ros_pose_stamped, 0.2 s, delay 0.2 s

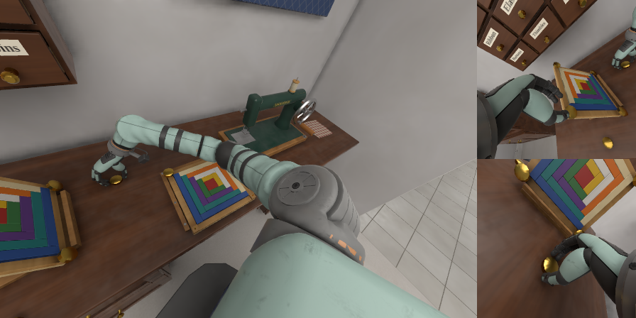R 595 -120 14, 1 4 -100, 33 94 4, 36, tips 12 13 105, 20 62 106, 6 62 106. L 465 130 306, 0 0 -100, -100 0 0, 25, tips 12 -21 104, 20 -59 105, 5 -58 105. Base. Head -54 41. Camera 163 -78 524, 27 -60 -75, -79 -58 18
right_pose: {position: {x: 0.5954, y: -0.1201, z: 0.0136}, orientation: {x: 0.167, y: 0.986, z: 0.022, w: 0.002}}
right_gripper: {position: 0.0363}
right_thumb: {thumb_x: 0.0123, thumb_y: 0.0133, thumb_z: 0.1049}
right_index: {index_x: 0.0199, index_y: 0.0624, index_z: 0.1060}
right_middle: {middle_x: 0.0057, middle_y: 0.0619, middle_z: 0.1057}
left_pose: {position: {x: 0.4653, y: 0.1296, z: 0.3058}, orientation: {x: -0.708, y: 0.706, z: -0.001, w: 0.001}}
left_gripper: {position: 0.0250}
left_thumb: {thumb_x: 0.0123, thumb_y: -0.0206, thumb_z: 0.1040}
left_index: {index_x: 0.0204, index_y: -0.0586, index_z: 0.1053}
left_middle: {middle_x: 0.0052, middle_y: -0.0580, middle_z: 0.1048}
base: {forward: 0.0000, left: 0.0000, turn_left: 0.000}
head: {pan: -0.949, tilt: 0.722}

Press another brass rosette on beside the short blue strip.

right_pose: {position: {x: 0.5957, y: -0.1198, z: 0.0116}, orientation: {x: 0.167, y: 0.986, z: 0.023, w: 0.001}}
right_gripper: {position: 0.0126}
right_thumb: {thumb_x: 0.0143, thumb_y: 0.0336, thumb_z: 0.1008}
right_index: {index_x: 0.0190, index_y: 0.0544, index_z: 0.1038}
right_middle: {middle_x: 0.0047, middle_y: 0.0549, middle_z: 0.1025}
left_pose: {position: {x: 0.4661, y: 0.1295, z: 0.3055}, orientation: {x: -0.708, y: 0.706, z: -0.001, w: 0.001}}
left_thumb: {thumb_x: 0.0124, thumb_y: -0.0206, thumb_z: 0.1040}
left_index: {index_x: 0.0203, index_y: -0.0586, index_z: 0.1053}
base: {forward: -0.0002, left: -0.0001, turn_left: 0.000}
